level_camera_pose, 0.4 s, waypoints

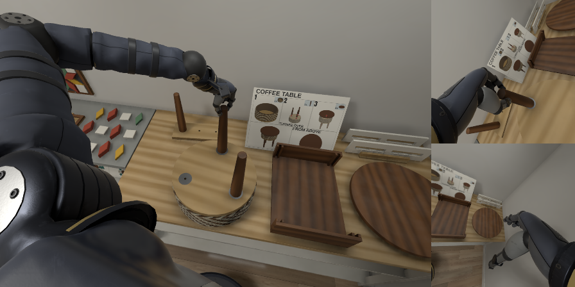R 478 192 54, 0 100 0, 60 0 80, 96, tips 15 -12 123, 21 106 124, 4 106 125, -13 107 122, -28 104 102. L 28 474 519, -1 100 0, -75 -1 -66, 10, tips 17 -29 124, 15 -64 125, 7 -44 64, -9 -41 57, -21 -41 52. Base. Head 37 52. Camera 1642, 0 78 62, 100 0 0
R620548264500600500560500580096t500500500i500500500m500500500r500500500l500500500 L507618380499600500425499434010t500500500i500500500m500500500r500500500l500500500 B500500500 E500500

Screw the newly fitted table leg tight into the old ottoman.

R619548264 L507618380499600500402499478000t502467486i506533485m500499499r499497498 B499500500
